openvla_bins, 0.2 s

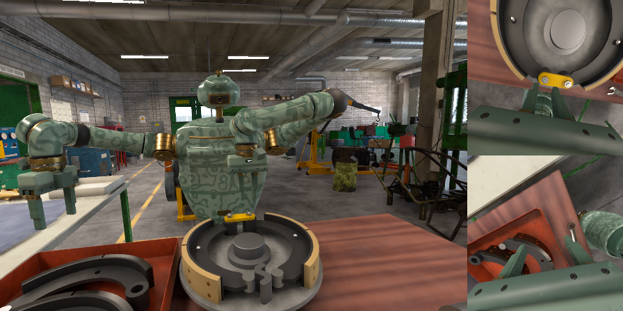R -442 153 534, 3 99 14, 9 -14 99, 74. L 44 117 633, 4 99 13, -99 6 -11, 26. Base. Camera 358, -4 -99 -14

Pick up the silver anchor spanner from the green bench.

128 128 128 128 128 128 172 128 128 128 128 128 128 60 127 129 128
